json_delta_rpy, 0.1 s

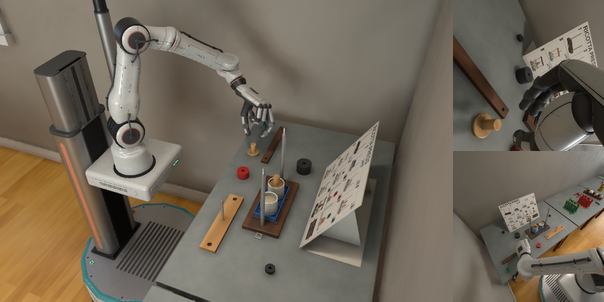R 489 257 114, 7 -48 -88, 100 5 6, 36, tips 21 37 176, 34 95 178, 9 95 178, -14 57 94, -30 56 84. Base. Camera 914 -966 1055, -32 71 -62, 92 38 -4

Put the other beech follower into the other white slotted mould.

{"arm": {"position": {"x": -3.7, "y": 5.7, "z": -7.8}, "rotation": {"roll": -1.6, "pitch": 1.0, "yaw": 2.0}, "grip": 0.27}}
